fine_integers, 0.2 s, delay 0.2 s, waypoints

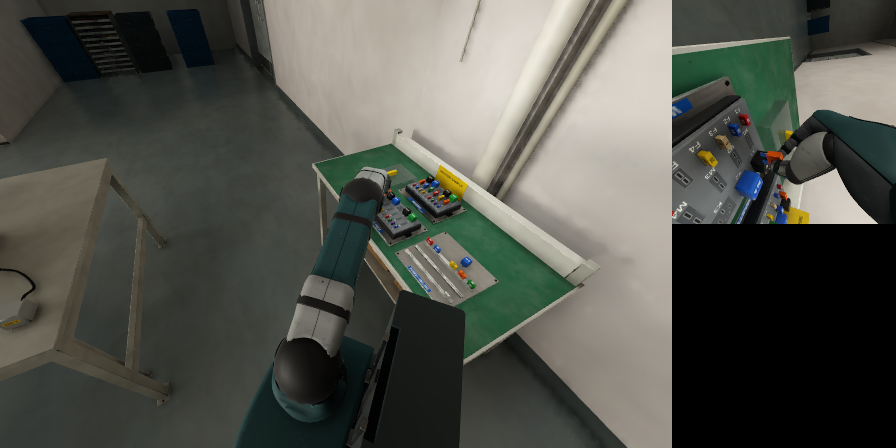R 89 -806 911, -47 -46 -75, 70 -71 0, 0, tips 15 38 124, 16 56 125, 7 44 63. Base. Head -68 46. Camera -31 98 1618, 26 -64 -72, -93 -38 0
8861,-80639,91147,25129,10239,-9396,0,1536,3807,12388,1605,5623,12507,687,4438,6266,0,0,0,-11846,8038

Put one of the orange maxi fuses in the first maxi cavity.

8736,-80674,91116,25133,10234,-9415,0,1733,5486,11775,1901,3944,11815,680,4435,6248,-3379,-100,568,-11824,8036
